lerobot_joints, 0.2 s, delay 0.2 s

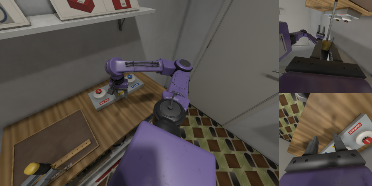R joints 87 93 103 132 -43 -120 146, 360 -349 192, 0 0 -100, 91 41 0, 50. L joints 81 73 74 122 15 -47 -104, 397 80 194, 0 -100 -6, 100 0 0, 28. Torso joints 805. Base. Head -62 49. Camera 87 -69 648, 30 -58 -76, -89 -46 0
{"right_j1.pos": 86.7, "right_j2.pos": 92.8, "right_j3.pos": 102.9, "right_j4.pos": 132.0, "right_j5.pos": -42.7, "right_j6.pos": -119.9, "right_j7.pos": 146.2, "right_grip.pos": 53, "left_j1.pos": 81.0, "left_j2.pos": 73.0, "left_j3.pos": 73.9, "left_j4.pos": 121.5, "left_j5.pos": 15.0, "left_j6.pos": -47.2, "left_j7.pos": -103.8, "left_grip.pos": 30, "t1.pos": 805.0, "forward.pos": 0.0, "left.pos": 0.0, "turn_left.pos": 0.0, "pan.pos": -62.5, "tilt.pos": 49.1}

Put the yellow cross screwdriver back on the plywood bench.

{"right_j1.pos": 86.8, "right_j2.pos": 93.0, "right_j3.pos": 103.0, "right_j4.pos": 132.1, "right_j5.pos": -42.6, "right_j6.pos": -120.0, "right_j7.pos": 146.2, "right_grip.pos": 53, "left_j1.pos": 81.0, "left_j2.pos": 73.1, "left_j3.pos": 73.9, "left_j4.pos": 121.7, "left_j5.pos": 15.0, "left_j6.pos": -47.1, "left_j7.pos": -104.0, "left_grip.pos": 20, "t1.pos": 805.0, "forward.pos": -0.1, "left.pos": 0.0, "turn_left.pos": -14.4, "pan.pos": -62.5, "tilt.pos": 49.1}
